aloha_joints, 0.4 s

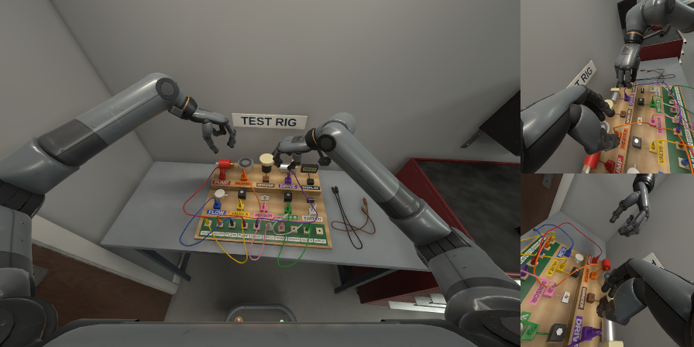R joints 31 43 -26 115 67 -72 -17, 560 -87 200, 10 9 -99, 40 91 12, 22, tips 17 28 123, 25 66 124, 6 66 124, -13 40 67. L joints 56 63 -42 103 104 -68 -5, 573 122 275, -23 -17 -96, -56 83 -1, 36, tips 17 -20 124, 26 -73 125, 6 -73 124, -13 -41 67. Torso joints 750. Base. Head 0 49. Camera 128 0 642, 66 0 -75, 0 -100 0
[0.975, 1.105, -0.728, 1.799, 1.807, -1.182, -0.087, 0.38, 0.017, -0.020, 0.124, 0.026, -0.073, 0.125, 0.006, -0.073, 0.124, -0.013, -0.041, 0.067, 0.536, 0.742, -0.450, 2.009, 1.173, -1.250, -0.300, 0.23, 0.017, 0.028, 0.123, 0.025, 0.066, 0.124, 0.006, 0.066, 0.124, -0.013, 0.040, 0.067, 0.750, 0.000, 0.000, 0.000, 0.000, 0.848]

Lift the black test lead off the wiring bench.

[1.027, 1.062, -0.736, 1.819, 1.794, -1.196, 0.013, 0.38, 0.017, -0.020, 0.124, 0.025, -0.073, 0.125, 0.006, -0.073, 0.124, -0.013, -0.041, 0.067, 0.594, 0.847, -0.357, 1.816, 1.384, -1.344, -0.646, 0.23, 0.017, 0.028, 0.123, 0.025, 0.066, 0.124, 0.006, 0.066, 0.124, -0.013, 0.040, 0.067, 0.750, 0.000, 0.000, 0.000, 0.000, 0.848]
